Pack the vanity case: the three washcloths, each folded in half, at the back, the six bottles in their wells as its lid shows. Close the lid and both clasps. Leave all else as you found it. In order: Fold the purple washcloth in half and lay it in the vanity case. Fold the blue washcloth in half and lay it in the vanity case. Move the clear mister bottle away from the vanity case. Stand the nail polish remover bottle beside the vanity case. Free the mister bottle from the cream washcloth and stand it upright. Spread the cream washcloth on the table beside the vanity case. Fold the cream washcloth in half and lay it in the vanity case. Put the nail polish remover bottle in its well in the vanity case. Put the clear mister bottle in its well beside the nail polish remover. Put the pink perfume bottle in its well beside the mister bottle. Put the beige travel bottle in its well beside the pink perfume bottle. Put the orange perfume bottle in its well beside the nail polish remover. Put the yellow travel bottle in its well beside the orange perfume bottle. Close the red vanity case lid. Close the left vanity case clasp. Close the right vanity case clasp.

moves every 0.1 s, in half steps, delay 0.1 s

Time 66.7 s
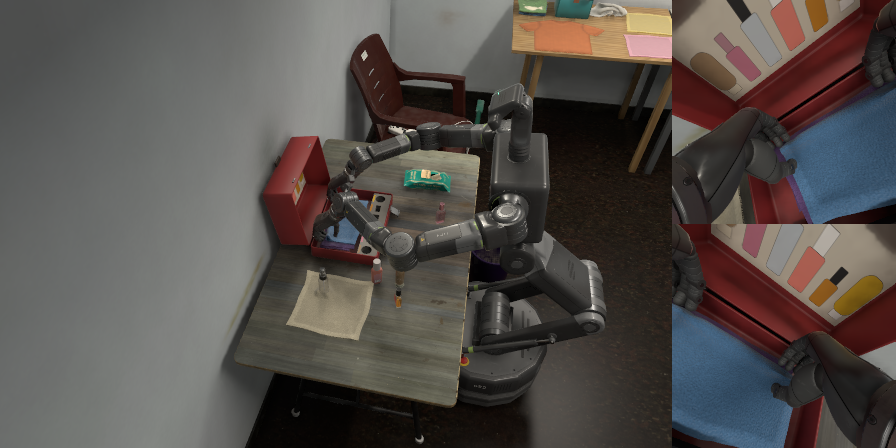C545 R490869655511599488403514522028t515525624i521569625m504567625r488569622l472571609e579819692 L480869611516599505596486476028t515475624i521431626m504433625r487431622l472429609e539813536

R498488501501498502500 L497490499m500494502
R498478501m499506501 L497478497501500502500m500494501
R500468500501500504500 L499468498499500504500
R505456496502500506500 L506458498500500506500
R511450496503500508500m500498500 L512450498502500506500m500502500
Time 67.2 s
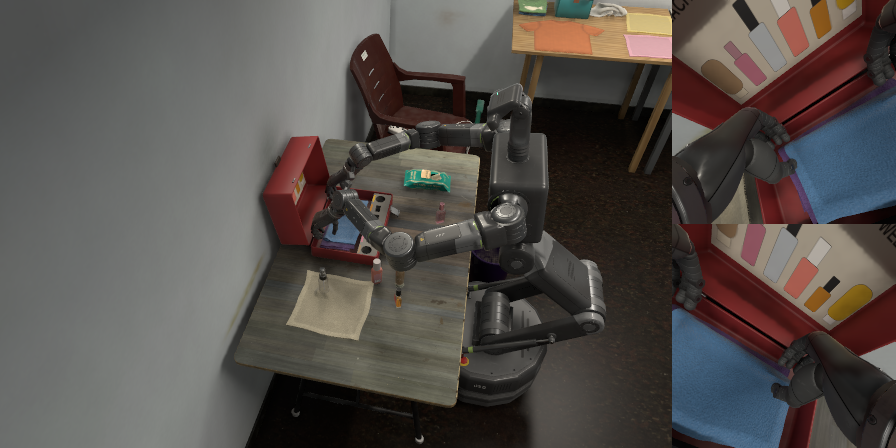C545 R489863655509599489403511522031t515525624i521569625m503573626r488569622l472571609e579817694 L479863611513599505596489476031t515475624i521431626m504426626r487431622l472429609e539811534

R520446495503500508500m501496499 L518446496503500508500m500504499
R524448496503502508500m501496499 L523446494501498510500m500504499
R525448493503500509500 L526448495503498509500e500478475
R527448493503500508500m500499500 L527448493503500508500
R529448492500500506500e507480519 L527448493502500506500
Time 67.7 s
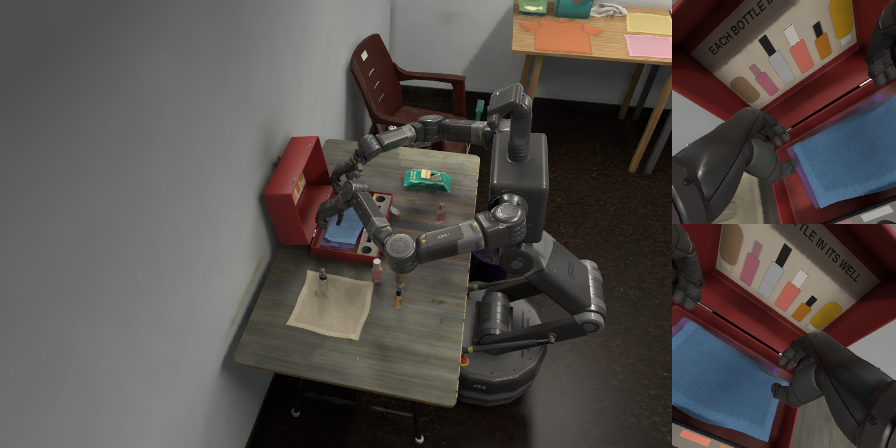C545 R495849654501600492403502522029t515525624i521569625m504569625r488569622l472571609e582813699 L484849610505600508597497477029t515475624i521431626m504431625r487431622l472429609e539805527

R529450492500500506500e507478519 L530450494500500506500
R530452494 L530450494
R530452494 L530450494500500500500
R531450491 L532452493
R531452491 L531452491
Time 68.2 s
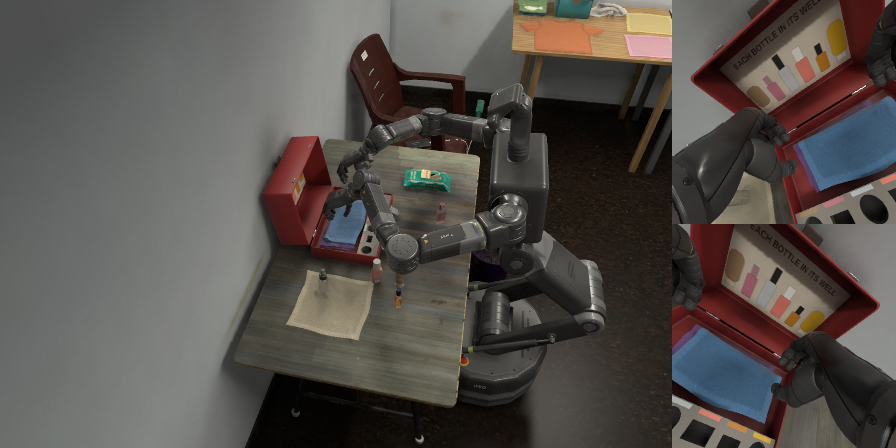C545 R502837652497600492403499523029t515525624i521569625m504569625r488569622l472571609e584808704 L492837608502600508597500477029t515475624i521431626m504431625r487431622l472429609e539800523

R532454493 L531454491
R530456494 L530456494
R525462493 L526462495e500478494
R521470493 L520470495
R514478497 L513478495
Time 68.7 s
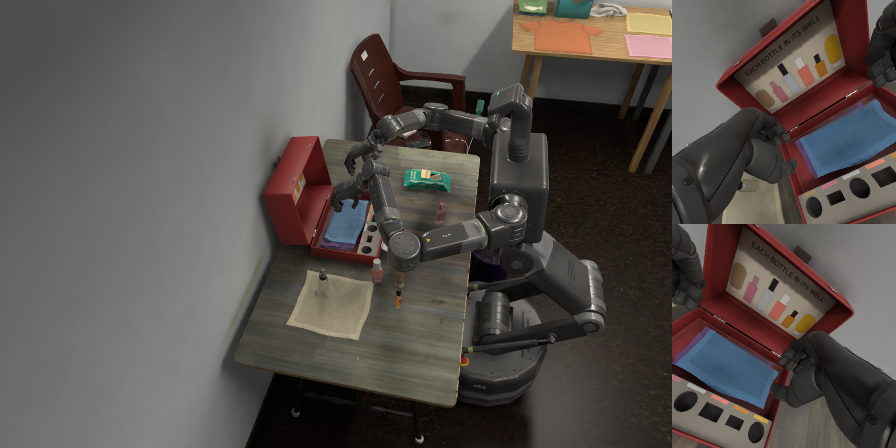C545 R509826650498600492403500523029t515525624i521569625m504569625r488569622l472571609e584804705 L498826606502600508597500477029t515475624i521431626m504431625r487431622l472429609e539795521

R510486499 L510486499
L506492498
hold
L502498499
hold
L502498499t500503500i500497500m500498500r500497500l500497500
L500498494t500508500i500491500m500492500r500491500l500491500
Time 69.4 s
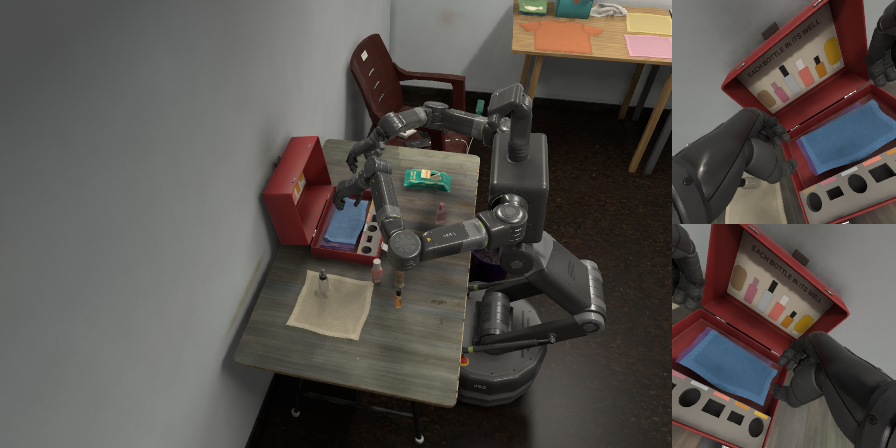C545 R510825650498600492403500522029t515525624i521569625m504569625r488569622l472571609e584804705 L499825606502600508597500477029t515475624i521431626m504431625r487431622l472429609e539795521

L495498487500498500500t500511500i500488500m500489500r500488500l500489500
L491500475t500509500l500492500
L486502465498496501500l500496500
L479502452498494501500
L475502441496492501500
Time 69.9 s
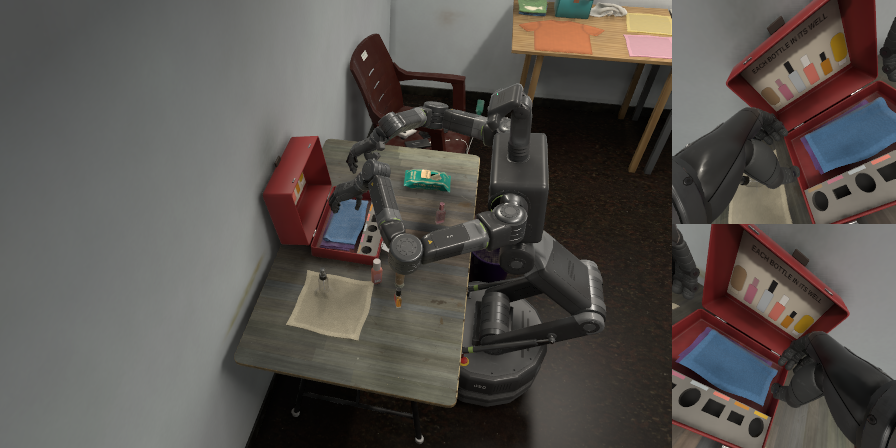C545 R510825650498600492403500522029t515525624i521569625m504569625r488569622l472571609e584804705 L497825600502600507598499479053t515487624i521419626m504420625r487419622l472417609e541795516

L473502433496492501500
L470502432496492501500e516496461
L470504432498492501500e518496460
L469502430498492501500
L470504432496492501500
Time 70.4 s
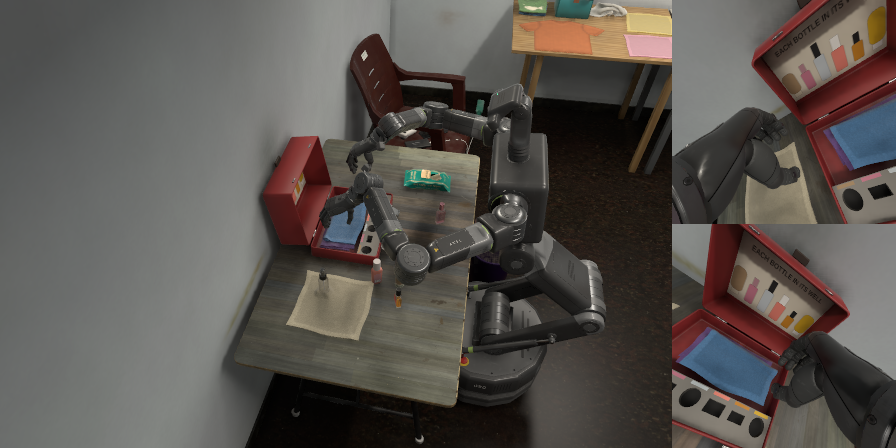C545 R510825650498600492403500522029t515525624i521569625m504569625r488569622l472571609e584804705 L489826584501600505599500486053t515487624i521419626m504419625r487419622l472417609e544795507

L470504432496490501500
L470504432496490501500
L470502432496492501500
L473506435496492501500
L477514440496492501500
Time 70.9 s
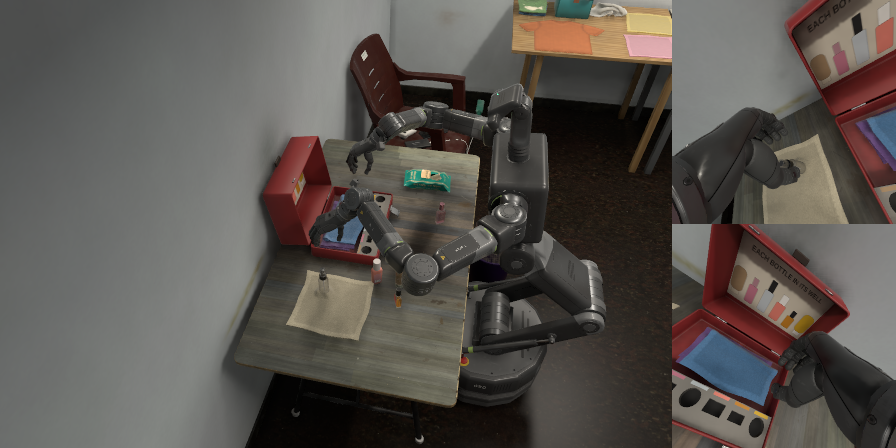C545 R510825650498600492403500522029t515525624i521569625m504569625r488569622l472571609e584804705 L480828564500600502600500494053t515487624i521419626m504419625r487419622l472417609e550796497

L480530450e514506480
L488542464e513508483
L493542475
L498538482
L501526489
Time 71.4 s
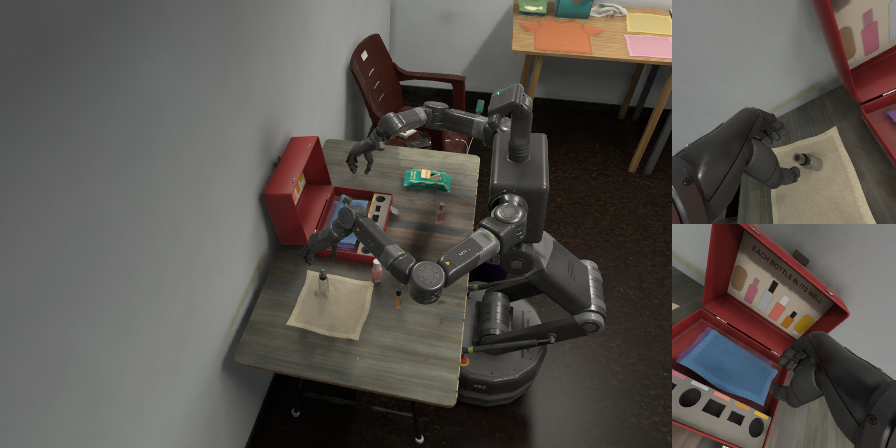C545 R510825650498600492403500522029t515525624i521569625m504569625r488569622l472571609e584803705 L476838553500600500600500497053t515487624i521419626m504419625r487419622l472417609e553799493

L501514496
L502506499
hold
hold
hold
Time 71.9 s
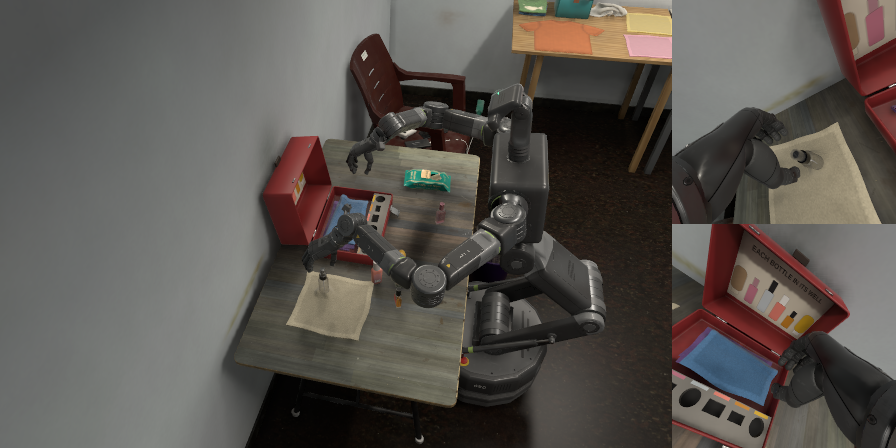C545 R510825650498600492403500522029t515525624i521569625m504569625r488569622l472571609e584803705 L475841552500600500600500497053t515487624i521419626m504419625r487419622l472417609e554800492

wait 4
L503500503
L503506501
L503518501
L502528499
L503540501
L501544502
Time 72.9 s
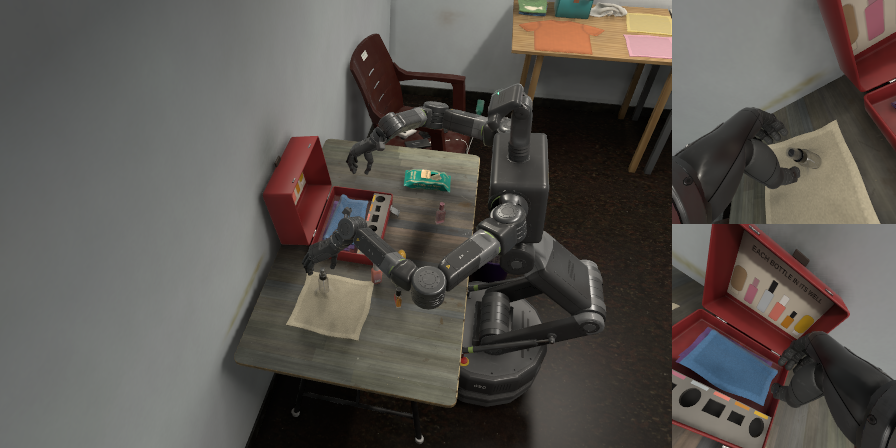C545 R510825650498600492403500522029t515525624i521569625m504569625r488569622l472571609e584803705 L475848552500600500600500497053t515487624i521419626m504419625r487419622l472417609e554802492

L503542501
L503532501500500500500
L503522501
L503510501
L503504501
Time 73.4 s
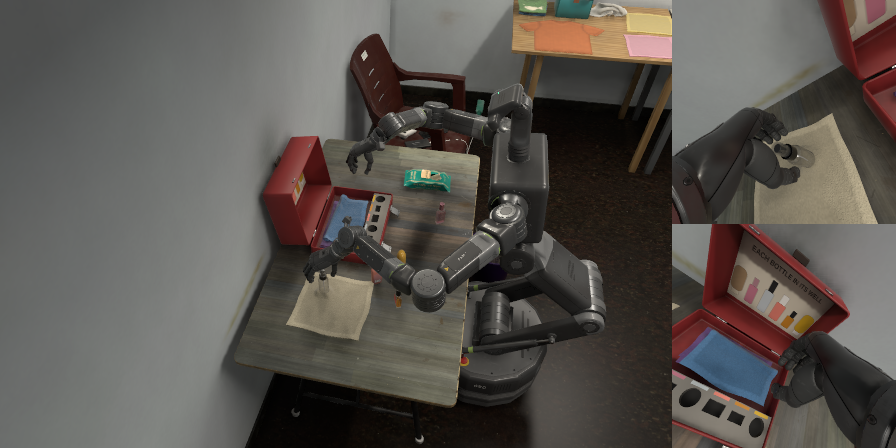C545 R510825650498600492403500522029t515525624i521569625m504569625r488569622l472571609e584803705 L475856552500600500600500497053t515487624i521419626m504419625r487419622l472417609e554806493

hold
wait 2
Lt500494500i500505500m500505500r500505500l500505500
hold
Lt500494500i500505500m500505500r500505500l500505500
Lt500496500i500505500m500505500r500506500l500505500
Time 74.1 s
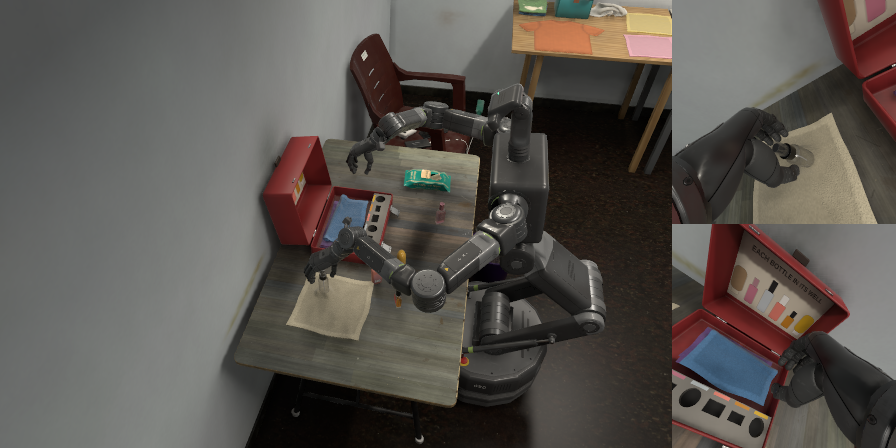C545 R510825650498600492403500522029t515525624i521569625m504569625r488569622l472571609e584803705 L475856552500600500600500497044t515482624i521423626m504424625r487423622l472421609e554806493

Lt500496500i500506500m500505500r500506500l500505500
Lt500496500i500506500m500505500r500506500l500505500
Lt500496500i500506500m500505500r500506500l500505500
Lt500496500i500506500m500505500r500506500l500505500
Lt500496500i500506500m500505500r500506500l500505500
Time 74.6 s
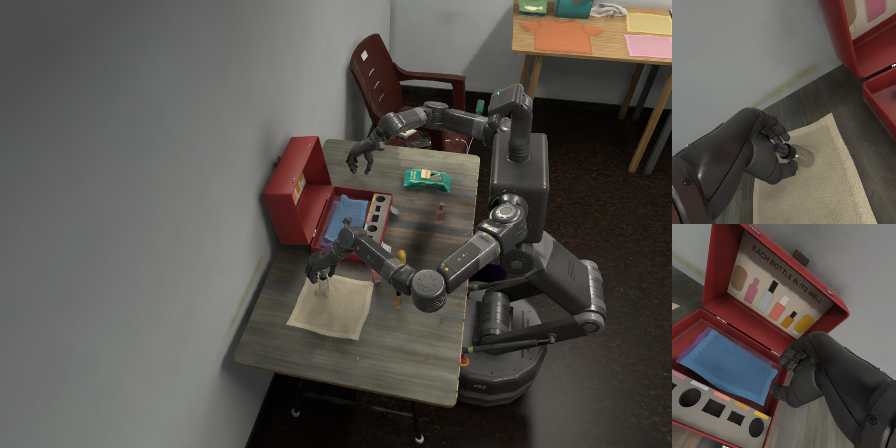C545 R510825650498600492403500522029t515525624i521569625m504569625r488569622l472571609e584803705 L475856552500600500600500497031t515477624i521431626m504431625r487431622l472428609e554806493

Lt500495500i500506500m500505500r500506500l500505500
Lt500495500i500506500m500505500r500506500l500505500
Lt500499500i500502500m500505500r500506500l501506500
Lm500503500r500506499l501506500
Lt500491498i500506498m500501499r500503499l500506500
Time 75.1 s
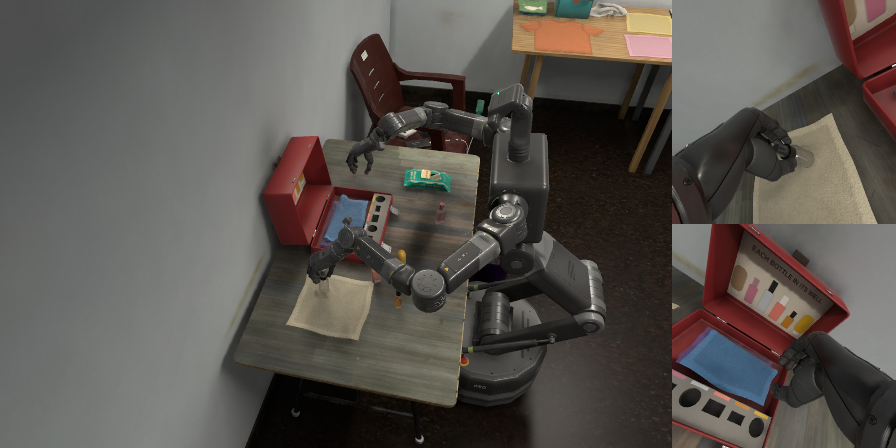C545 R510825650498600492403500522029t515525624i521569625m504569625r488569622l472571609e584803705 L475856552500600500600500497021t515474625i521438626m504438626r487442622l472438609e554806493

Lt501484496i500508497m500502498
hold
Li500509498m501504499r500501500l500501500
hold
Li499510497m501505498
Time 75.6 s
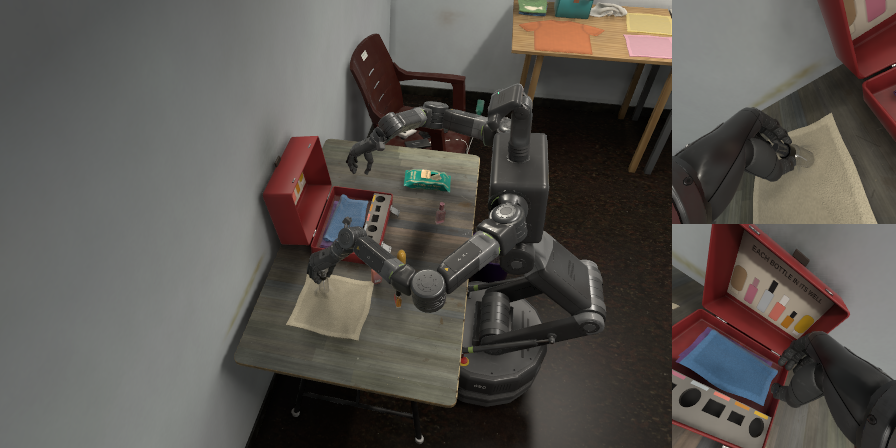C545 R510825650498600492403500522029t515525624i521569625m504569625r488569622l472571609e584803705 L475856552500600500600500497018t515471624i522439626m504437626r487445621l472443609e554806493

Lt501486496
Lm500505498
Lt502485496
hold
Lt502484496
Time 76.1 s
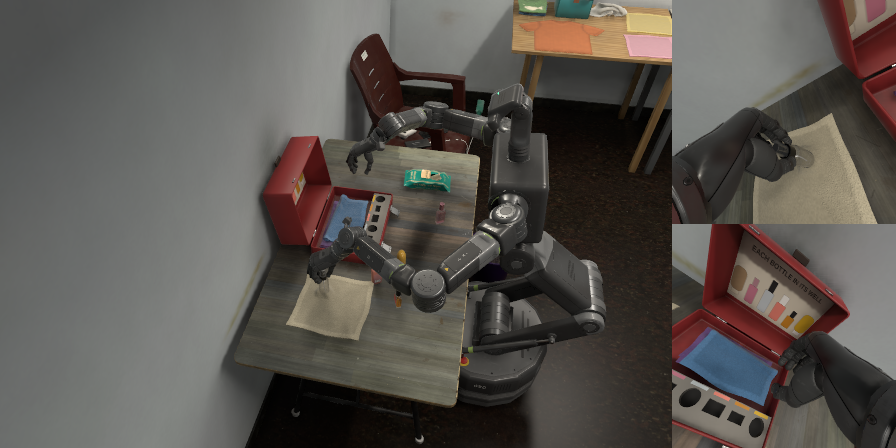C545 R510825650498600492403500522029t515525624i521569625m504569625r488569622l472571609e584803705 L475856552500600500600500497018t515471624i521439626m504438625r487445621l472443609e554806493

Lm500505498
Lt502484495i499510497
hold
hold
Lt501484495i500511496m501506498
Li500512496
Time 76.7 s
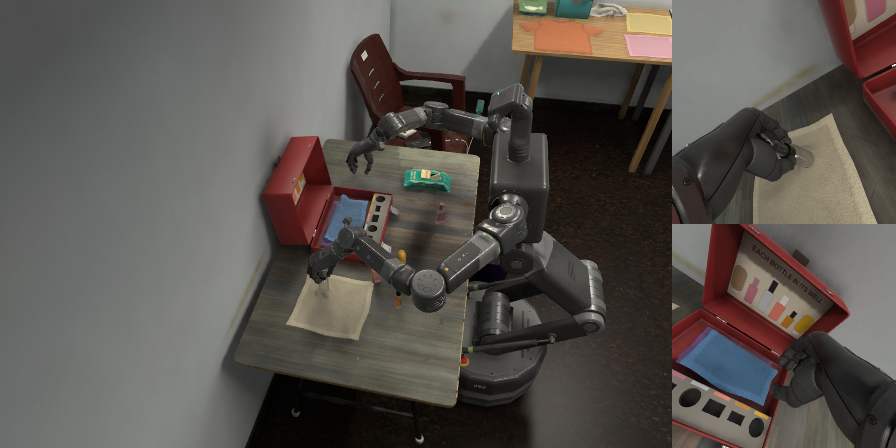C545 R510825650498600492403500522029t515525624i521569625m504569625r488569622l472571609e584803705 L475856552500600500600500497018t516471624i521438626m504438625r487445621l472443609e554806493

Lt501483495
L502492499
L502486499
L503474501
L503462501
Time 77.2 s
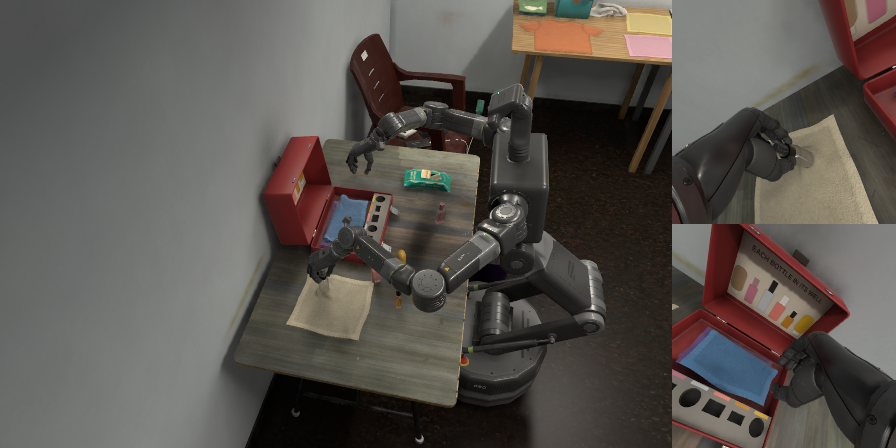C545 R510825650498600492403500522029t515525624i521569625m504569625r488569622l472571609e584803705 L475855552500600500600500497018t516471624i522439626m504438626r487445621l472443609e555805493

L507454495
L513452489500498500500e503476490
L525464481500494500500
L536478469500488500500
L546490461499486498500
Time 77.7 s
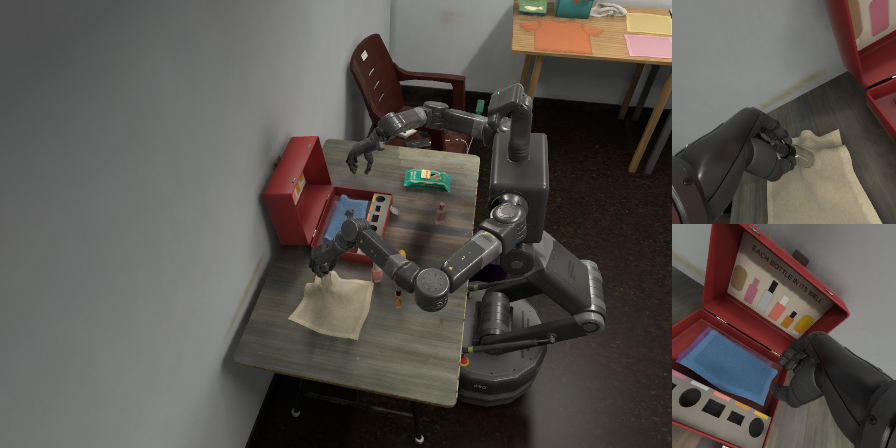C545 R510825650498600492403500522029t515525624i521569625m504569625r488569622l472571609e584803705 L480845547500600500600500502018t515471624i522439626m504438626r487445621l472443609e558801488

L551494457499486498500t502488497i499508498m500505498
L552496454500486500500
L550498455500486500500
L552498454500486500500i499509497
L553496456500486500500
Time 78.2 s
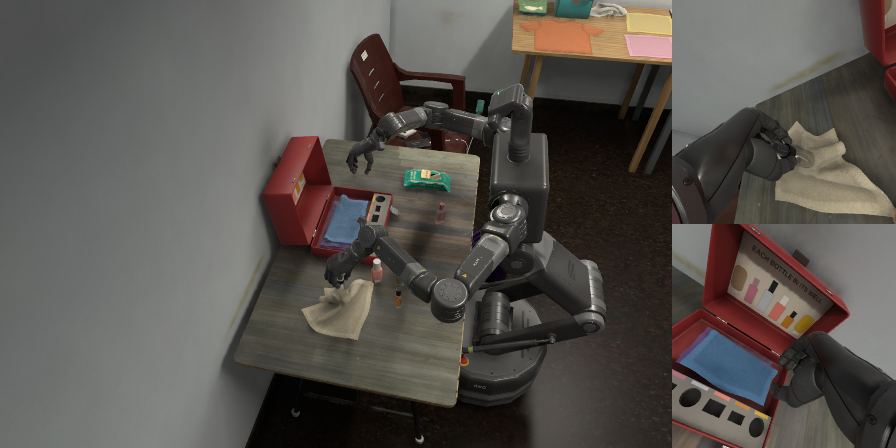C545 R510825650498600492403500522029t515525624i521569625m504569625r488569622l472571609e584803705 L493844535500600500599500515018t516471624i522439626m504438626r487445621l472443609e569799477

L553496456499486498500
L553496456499486498500
L551498457499486498500
L551498457498486501500
L552496454498486501500
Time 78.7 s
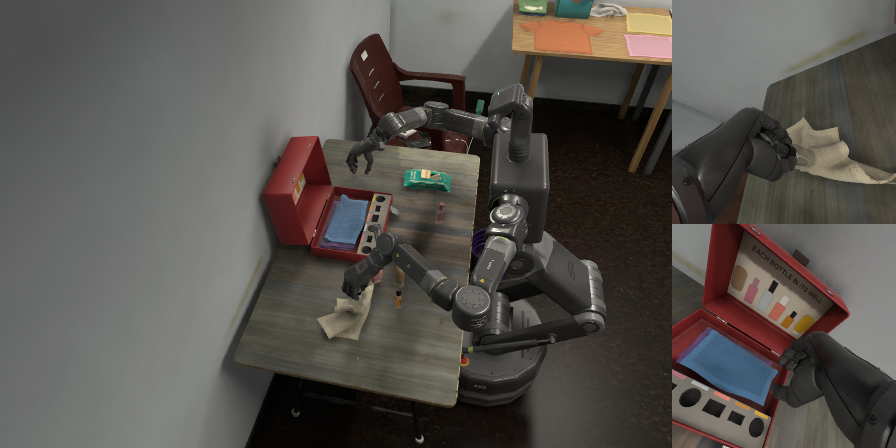C545 R510825650498600492403500522029t515525624i521569625m504569625r488569622l472571609e584803705 L505844524500600500596500527018t516471624i522439626m504438626r487445621l472443609e579796470

L551496457500486500500
L551498457499486498500
L553498456499486498500
L551498457500486500500
L549500458500486500500
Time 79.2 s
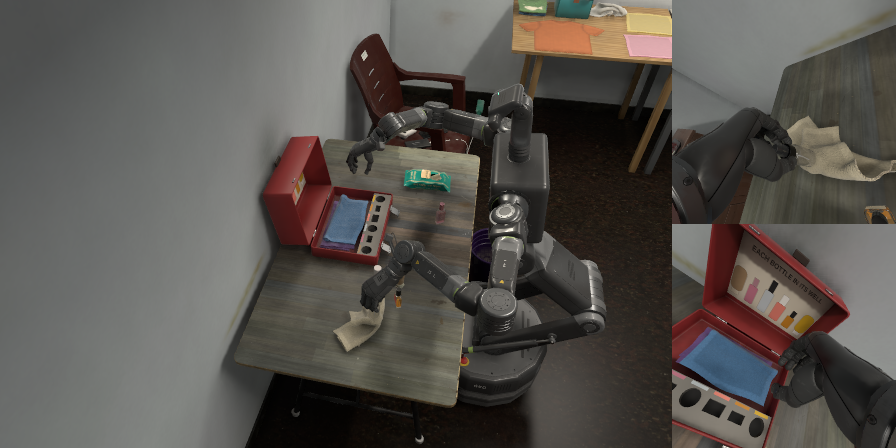C545 R510825650498600492403500522029t515525624i521569625m504569625r488569622l472571609e584803705 L519844512500600500592500539018t516471624i522439626m504438626r487445621l472443609e594792464

L541514465499490498500
L530528477499494498500
L519534487e516500497
L508534493e508504497
L503526497
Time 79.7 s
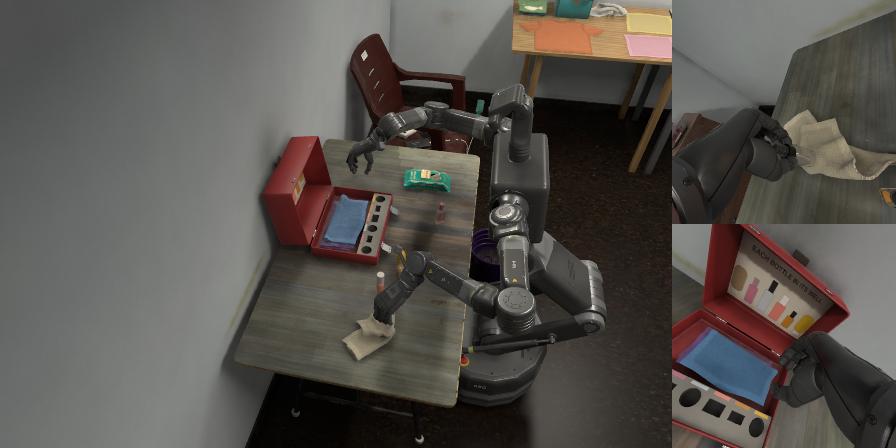C545 R510825650498600492403500522029t515525624i521569625m504569625r488569622l472571609e584804705 L527852505500600500589500545018t516471624i522439626m504438626r487445621l472443609e604788462

L504516499
L503506501
hold
hold
hold
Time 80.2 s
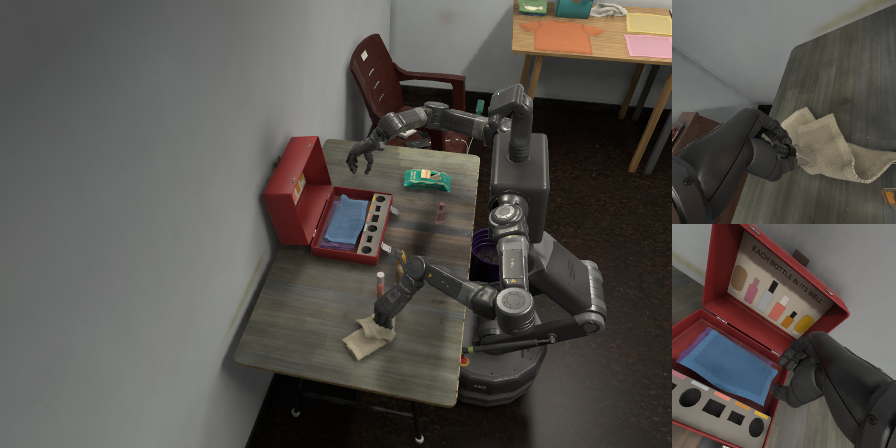C545 R510825650498600492403500522029t515525624i521569625m504569625r488569622l472571609e584804705 L527854505501600500589500545018t516471624i522439626m504438626r487445621l472443609e604788462

hold
L503498501
L503500501
L503502501
L503504501
L503506501
L501508502
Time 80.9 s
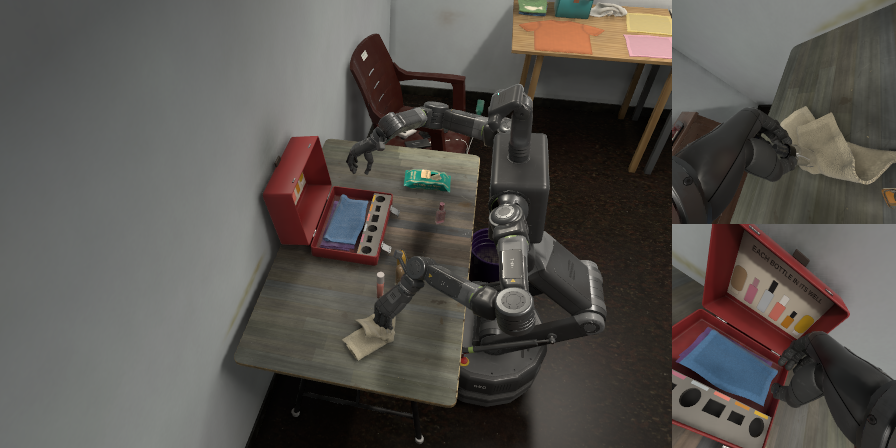C545 R510825650498600492403500522029t515525624i521569625m504569625r488569622l472571609e584804705 L527855505501600500589499545018t516471624i522439626m504438626r487445621l472443609e604788462

L503496501t500486496m500505497
L503494501i499509497
hold
Lt501486496
hold
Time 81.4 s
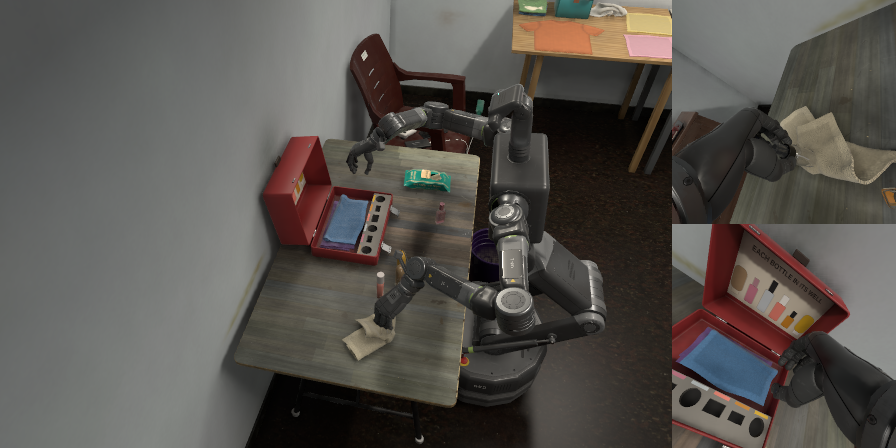C545 R510825650498600492403500522029t515525624i521569625m504569625r488569622l472571609e584804705 L527855505501600500589499545018t515471624i521440626m504438625r487445621l472443609e604788462

hold
R502498495500498500500t500498500i500502500m500502500r500503500l500502500 Lt501487497i499508498
R504498488500494500500t500492500i500508500m500508500r500508500l500508500
R504500475500490500500m500508500r500509500
R505500460501486502500
R506502445503480501500
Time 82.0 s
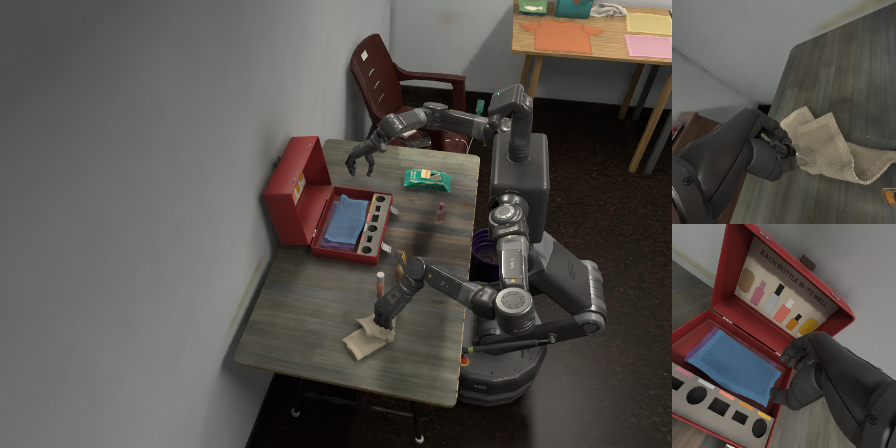C545 R510825646498600492401500517043t515518624i521576625m504576625r488577622l472579609e583804704 L527855505501600500589499545018t515472625i521439626m504438625r487445621l472443609e604788462

R507502436503476501500
R509502427503474501500
R510502425503472501500
R510502425502472499500
R509502423502472499500e474494460
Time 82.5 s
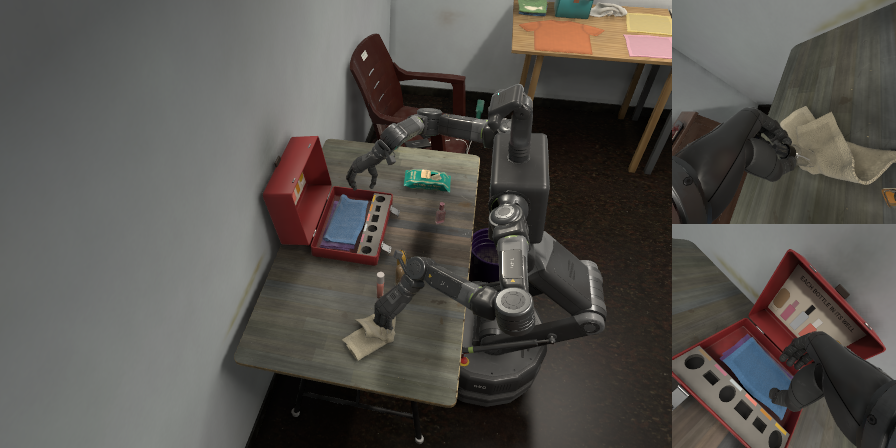C545 R512826625500600494400499491045t515517624i521577625m504577625r488578622l472579609e576805694 L527855505501600500589499545018t515472625i521439626m504438625r487445621l472443609e604788462

R509502423503472501500
R508502425503472501500
R509502423503472501500
R510502425503474501500
R508502425503474501500
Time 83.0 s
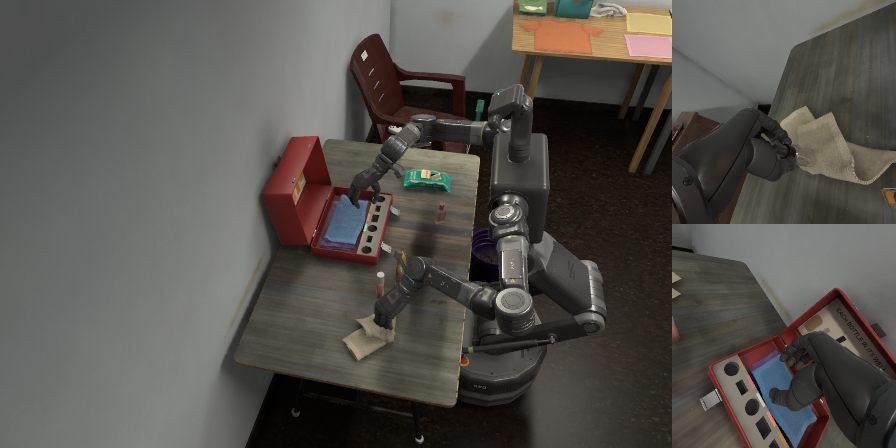C545 R514827604500600498406499467045t515517624i521577625m504577625r488578622l472579609e569804682 L527855505501600500589499545018t515472625i521439626m504438625r487445621l472443609e604788462

R509502423501472502500
R510502425501472502500
R510504425503472501500e484492448
R512508426503472501500
R513512428501474502500
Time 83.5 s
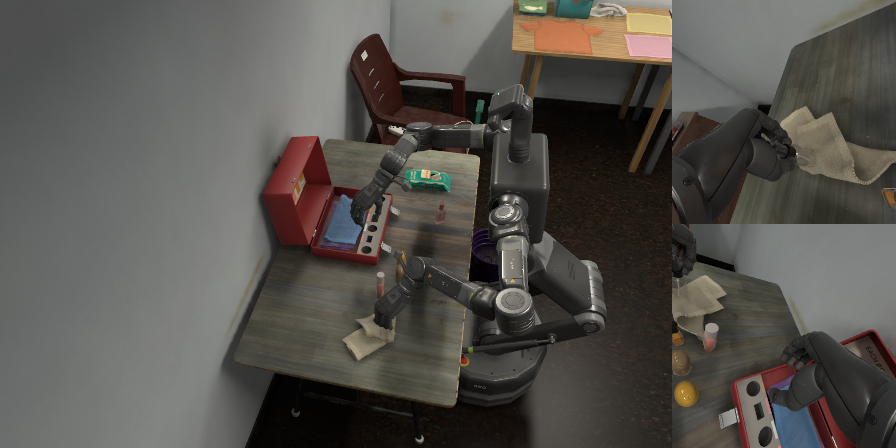C545 R516829584500600500418500443045t515517624i521577625m504577625r488578622l472579609e565803669 L527855505501600500589500545018t515472625i521439626m504438625r487445621l472443609e604788462

R516520429500476500500e491500450 Lt502487497i500509497m500504499
R516524431500478500500e491484456
R517526433498480501500e491472461
R517528433498480501500e492468458
R519530432498478501500e494468453
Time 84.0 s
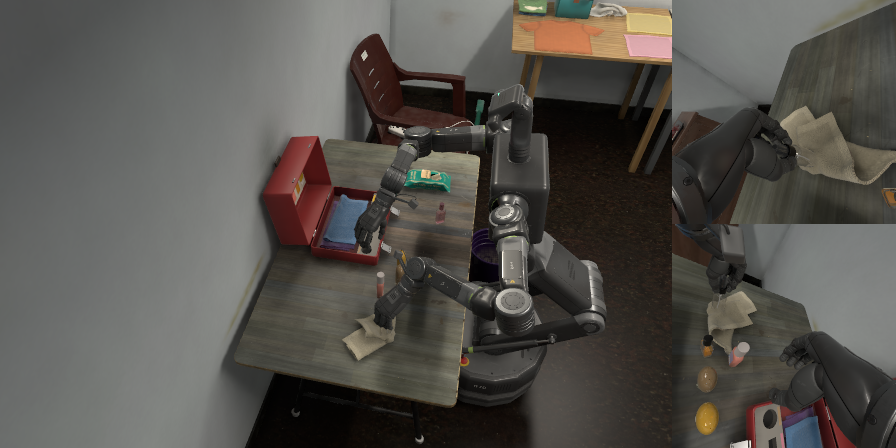C545 R520835567500600500430500429045t515517624i521577625m504577625r488578622l472579609e563800659 L527855505501600500589499545018t516472625i522440626m504438625r487445621l472443609e604788462

R518530435500478500500e497474448
R516530437500478500500e500492445
R516530444498482501500
R514532461498488501500
R509534478
